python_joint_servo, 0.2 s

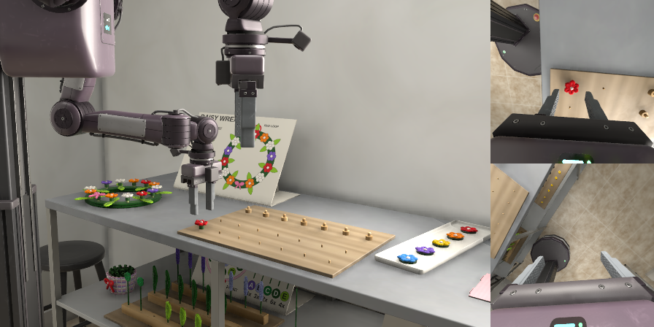R joints -31 120 23 122 -66 16 139, 393 -329 331, 0 0 -100, 0 -100 0, 110. L joints -18 5 -18 108 51 -89 105, 329 191 67, 0 0 -100, 68 73 0, 50. Torso joints 850. Base. Camera 322 -1132 434, 9 98 -18, 100 -9 1
right.servo_j([-0.537, 2.097, 0.400, 2.132, -1.160, 0.272, 2.432])
right.gripper.move(0.110)
left.servo_j([-0.321, 0.090, -0.318, 1.893, 0.883, -1.552, 1.840])
left.gripper.move(0.050)
torso.move(0.850)
base.move(0.000, 0.000, 0.000)

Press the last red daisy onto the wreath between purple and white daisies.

right.servo_j([-0.537, 2.096, 0.400, 2.131, -1.161, 0.272, 2.431])
left.servo_j([-0.330, 0.033, -0.275, 1.848, 0.847, -1.497, 1.787])
